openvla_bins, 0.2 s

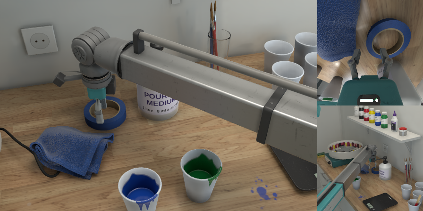R -144 17 941, 1 76 65, 2 -65 76, 46. Camera 1584, -1 -76 -65

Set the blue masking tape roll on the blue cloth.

128 140 138 128 128 128 166
